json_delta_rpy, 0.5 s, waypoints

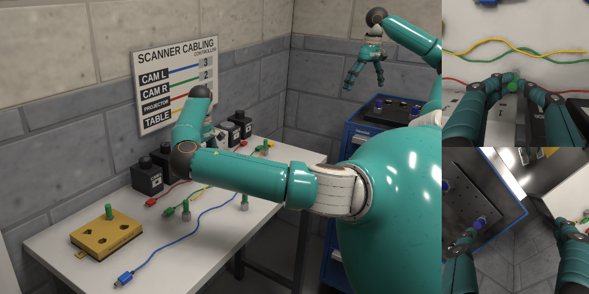R 412 -389 267, 0 1 -100, 33 94 1, 126, tips 0 -75 146, 12 74 147, -12 74 147. L 579 221 66, 2 -7 -100, -26 96 -7, 5, tips 0 11 145, 12 -10 146, -12 -11 147. Base. Camera -291 818 634, 72 -55 -44, -61 -80 0

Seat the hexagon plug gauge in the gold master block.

{"right": {"position": {"x": 0.1, "y": -0.1, "z": -0.2}, "thumb": {"thumb_x": 0.0, "thumb_y": 0.1, "thumb_z": 0.0}, "index": {"index_x": 0.0, "index_y": -0.1, "index_z": 0.0}, "middle": {"middle_x": 0.0, "middle_y": -0.1, "middle_z": 0.0}}, "left": {"position": {"x": -1.0, "y": 0.1, "z": 39.0}, "grip": 0.00, "thumb": {"thumb_x": 0.0, "thumb_y": -9.7, "thumb_z": -4.2}, "index": {"index_x": 0.0, "index_y": 5.9, "index_z": -2.3}, "middle": {"middle_x": 0.0, "middle_y": 9.3, "middle_z": -3.9}}}
